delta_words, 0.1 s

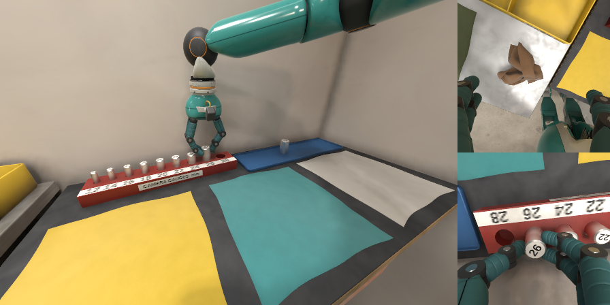R -65 172 399, -3 100 7, -93 0 -38, 17, tips 0 -18 145, 12 17 147, -12 16 146. L -384 -66 -33, 1 100 0, 70 0 72, 126, tips 0 75 145, 12 -74 147, -12 -74 147. Base. Head -46 25. Camera 1077, 0 42 91, 100 0 0

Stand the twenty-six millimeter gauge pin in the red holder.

R down 3 close 15t500510496i500490497m500492497 L right 0 B500500500
